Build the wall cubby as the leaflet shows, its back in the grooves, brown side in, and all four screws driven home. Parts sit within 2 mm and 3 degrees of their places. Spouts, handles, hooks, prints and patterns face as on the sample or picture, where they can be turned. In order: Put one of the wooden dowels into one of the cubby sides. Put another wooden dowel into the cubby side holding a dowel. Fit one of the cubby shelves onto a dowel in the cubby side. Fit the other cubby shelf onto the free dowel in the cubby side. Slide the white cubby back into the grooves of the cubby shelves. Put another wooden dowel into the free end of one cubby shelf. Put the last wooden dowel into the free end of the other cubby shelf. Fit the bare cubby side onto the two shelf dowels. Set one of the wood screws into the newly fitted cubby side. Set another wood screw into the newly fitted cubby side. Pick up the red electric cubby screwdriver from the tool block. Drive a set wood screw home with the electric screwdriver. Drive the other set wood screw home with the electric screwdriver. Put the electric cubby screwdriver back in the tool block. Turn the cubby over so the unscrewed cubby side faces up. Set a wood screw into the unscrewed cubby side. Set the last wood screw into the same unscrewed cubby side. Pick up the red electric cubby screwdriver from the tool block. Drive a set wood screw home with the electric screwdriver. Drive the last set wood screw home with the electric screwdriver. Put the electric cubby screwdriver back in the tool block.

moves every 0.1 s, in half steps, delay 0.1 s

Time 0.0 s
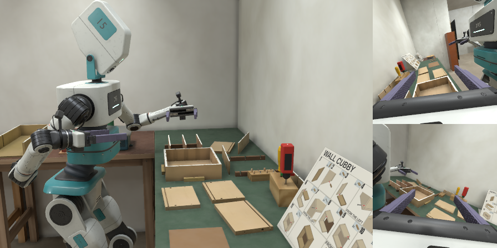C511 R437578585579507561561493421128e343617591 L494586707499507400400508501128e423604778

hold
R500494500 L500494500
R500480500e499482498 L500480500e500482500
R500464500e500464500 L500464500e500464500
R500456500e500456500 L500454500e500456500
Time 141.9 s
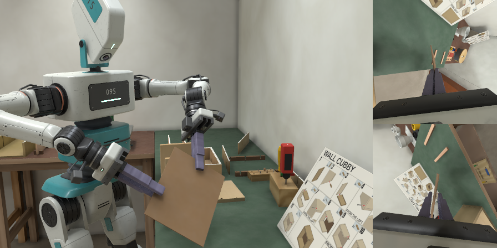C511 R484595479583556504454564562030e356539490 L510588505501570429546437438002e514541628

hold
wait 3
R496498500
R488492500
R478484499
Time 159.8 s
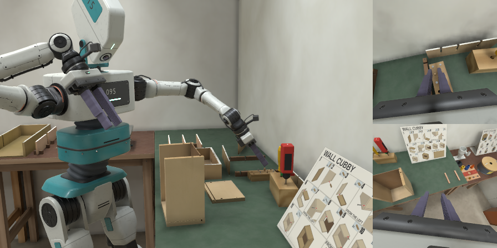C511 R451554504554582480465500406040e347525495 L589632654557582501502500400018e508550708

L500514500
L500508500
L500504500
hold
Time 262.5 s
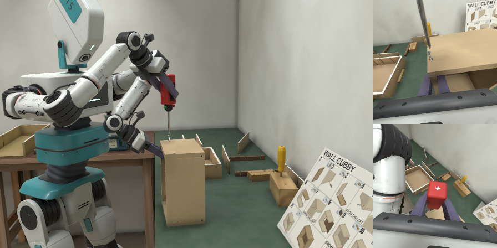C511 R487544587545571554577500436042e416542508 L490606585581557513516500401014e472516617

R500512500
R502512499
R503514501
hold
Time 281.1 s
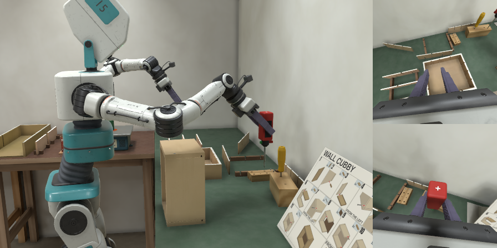C511 R582582595568571516523500403042e488557531 L498574702557582500500500400039e404524753

R558522446499528498500
R544516458499522498500
R528510473499516498500
R518504487500510500500
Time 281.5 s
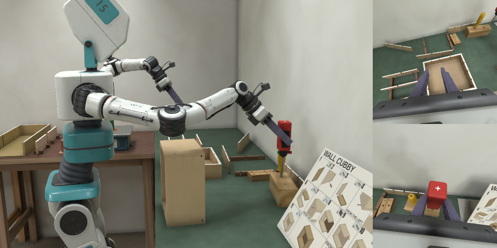C511 R595588583570571502503500400042e490557537 L498574702557582500500500400039e404524753

R508500495
hold
hold
hold
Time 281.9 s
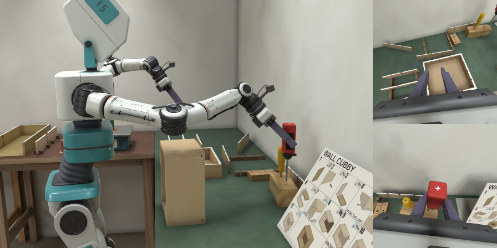C511 R598590580570571497496499400042e491557539 L498574702557582500500500400039e404524753

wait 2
R499500506
R499504513
R499510517
R499512517
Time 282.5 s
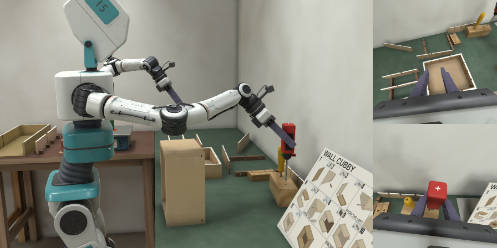C511 R598590582570571497497499400042e491557540 L498574702557582500500500400039e404524753

R500512514
R499512510
R500512504
R500512500
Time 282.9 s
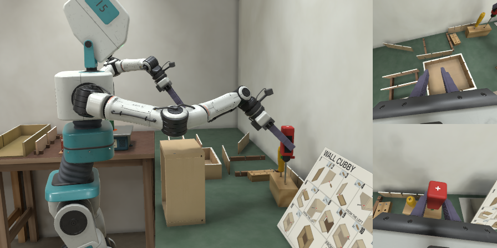C511 R598593585570571497496499400042e492558542 L498574702557582500500500400039e404524753

R499508498
R499504498
hold
hold
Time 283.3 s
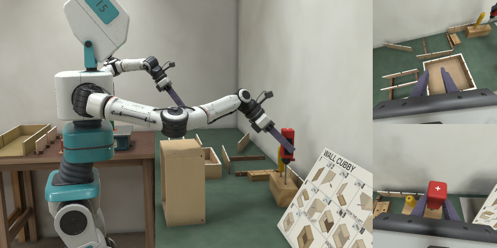C511 R598596585570571497496500400042e492559542 L498574702557582500500500400039e404524753

hold
hold
hold
R497498499
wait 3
R498508501
R498520501
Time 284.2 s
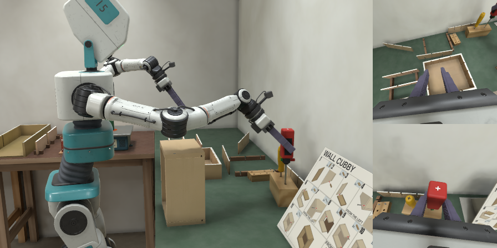C511 R598596584570571497496500400042e491560541 L498574702557582500500500400039e404524753

R497530499
R497534499
R497534499
R497534499
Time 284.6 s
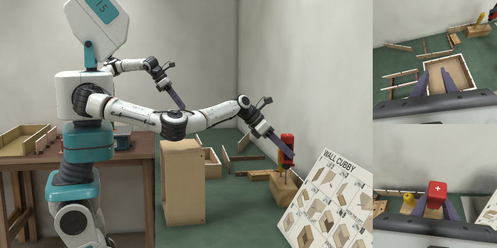C511 R598602584571571497497500400042e491562541 L498574702557582500500500400039e404524753

R497530502
R498524501500500500524
R497516499
R499506498
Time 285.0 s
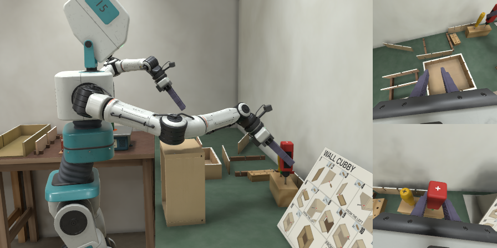C511 R598609585571570497497500400042e490565542 L498574702557582500500500400039e404524753

R498500501
hold
R493494500
R486488500
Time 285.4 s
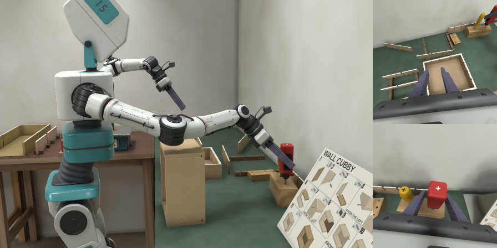C511 R598610585571570497497500400066e490566541 L497574702557582500500500400039e404524753

R476476499
R466466503
R458458501
R451454501
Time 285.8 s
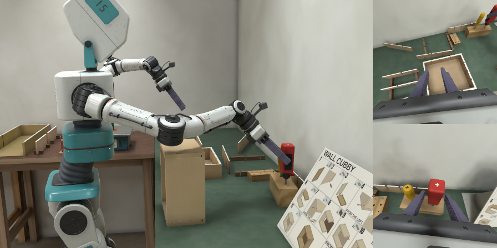C511 R594606585571571497496500400066e489565537 L498574702557582500500500400039e404524753

R443450500
R438450499
R437454497
R441460497
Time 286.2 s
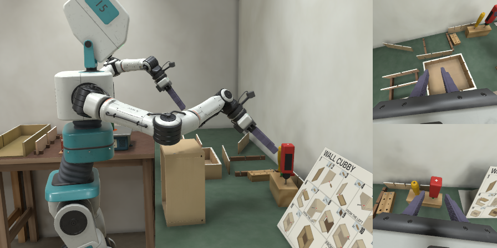C511 R580594585571570497497500400066e486562529 L498574702557582500500500400039e404524753

R455470496e492484479
R470480498e496484486
R486492500
hold
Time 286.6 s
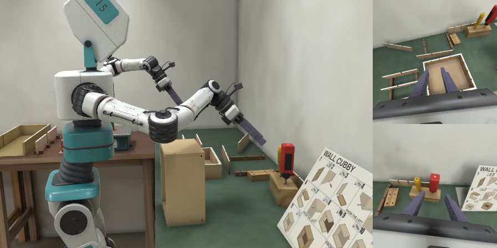C511 R570586584571570497497500400066e484559524 L497574702557582500500500400039e404524753

hold
R500500500
B500500499
B500500495
B500500486
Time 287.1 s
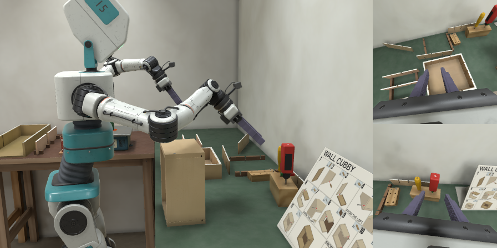C511 R570586584571571497496500400066e484559524 L498574702557582500500500400039e404524753

B500500475
R500500496 L501500497 B500500465
B500500457
B500500449
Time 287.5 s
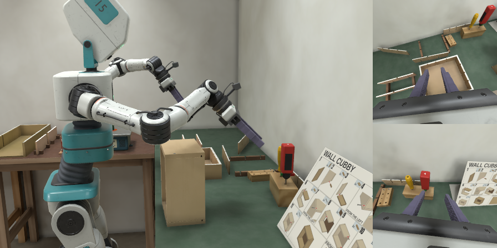C511 R567586571570571492489500401066e477559518 L503574694557582496493500400039e413524751

L502500499 B500500441
R499502498 B500500434
B500500429
R499500498 B500500425
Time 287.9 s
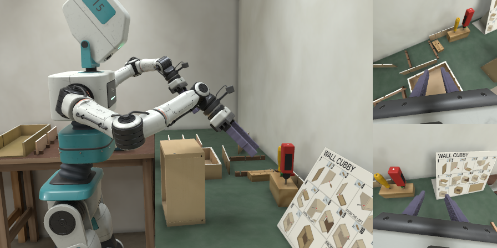C511 R558586545568571482475500403066e458559504 L514574676556582487478500403039e437524745

B500500423
B500500422
B500500422
B500500423
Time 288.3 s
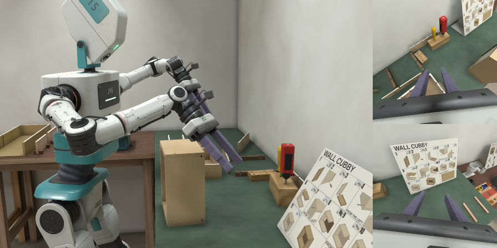C511 R536586508562571467453500412066e429559491 L524574646551582475456500410039e465524731

B500500425
B500500429
B500500435
B500500442
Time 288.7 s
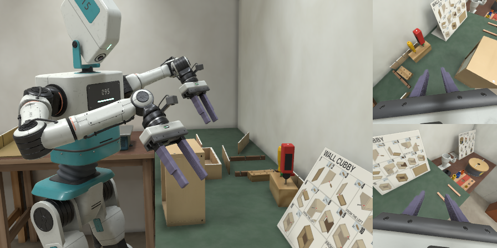C511 R506586477553571453434500425066e399559486 L526574614544582463436500423039e489524711

B500500449
R503500501 B500500457
B500500466
B500500476
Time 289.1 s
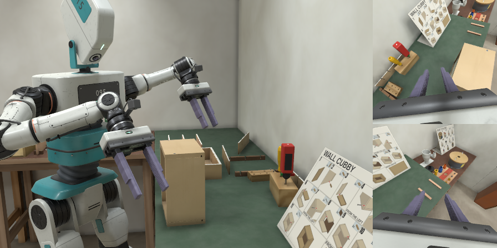C511 R478586458543571444421500439066e378559486 L523574589537582456423500436039e503524694

L499500503 B500500486
R504498502 L500500504
hold
R500500500
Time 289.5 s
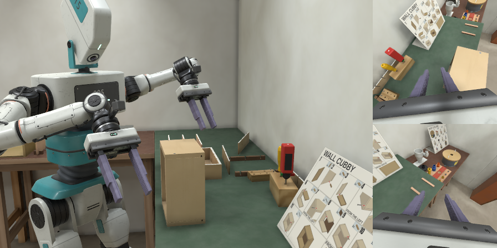C511 R471586454540571442418500443066e371559487 L522574583534582454420500440039e506524689

hold
hold
hold
R504498507497486502470 L497482518
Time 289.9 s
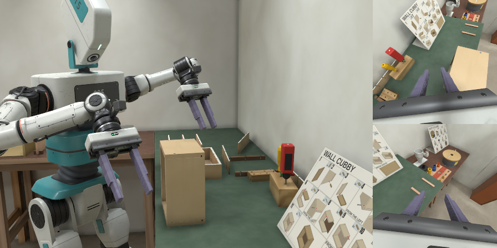C511 R471586454540571442418500443066e372559487 L522574583534582454420500440039e506524689

R508496516494472506500 L493460538
R511494524493462507500 L489444554
R514496529490454506500 L488440560
R514502534489448505500 L489442557
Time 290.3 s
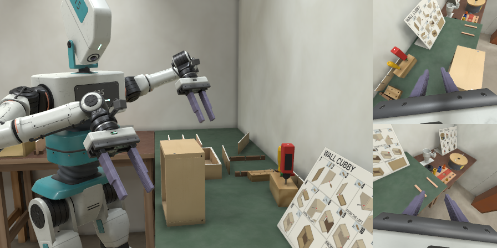C511 R472586457548570447430494429066e368558487 L520566590534582454420500440039e503525695

R510504539489446502500 L491450549
R508502542488446500500 L492464536
R508502550487446499500 L496476524
R505500556485446495500 L500488512
